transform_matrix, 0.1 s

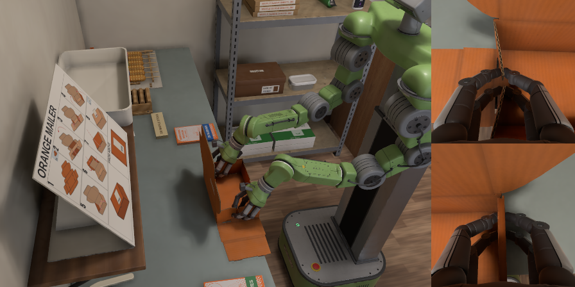R 635 -59 811, 55 1 -83, 3 -100 0, 4, tips 18 -11 144, 18 9 144, -18 9 143, -18 -11 143. L 584 166 807, 57 1 -82, 4 -100 1, 0, tips 19 4 146, 18 -10 146, -18 -7 145, -18 7 146. Base. Camera 855 990 1889, -16 -74 -66, -98 19 3
right matrix: 0.834 0.026 0.551 0.635 0.023 -1.000 0.013 -0.059 0.551 0.002 -0.835 0.811; gripper: 0.004; thumb: 0.018 -0.011 0.144; index: 0.018 0.009 0.144; middle: -0.018 0.009 0.143; ring: -0.018 -0.011 0.143
left matrix: 0.822 0.037 0.569 0.584 0.035 -0.999 0.014 0.166 0.569 0.008 -0.822 0.807; gripper: 0.000; thumb: 0.019 0.004 0.146; index: 0.018 -0.010 0.146; middle: -0.018 -0.007 0.145; ring: -0.018 0.007 0.146
base: 0.000 0.000 0.000

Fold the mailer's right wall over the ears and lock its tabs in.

right matrix: 0.741 0.026 0.671 0.638 0.021 -1.000 0.015 -0.057 0.672 0.004 -0.741 0.812; gripper: 0.000; thumb: 0.018 -0.005 0.141; index: 0.018 -0.001 0.139; middle: -0.018 0.000 0.139; ring: -0.018 -0.009 0.142
left matrix: 0.820 0.036 0.571 0.582 0.033 -0.999 0.016 0.166 0.571 0.006 -0.821 0.797; thumb: 0.018 -0.007 0.140; index: 0.018 0.010 0.137; middle: -0.018 0.013 0.136; ring: -0.018 -0.013 0.136
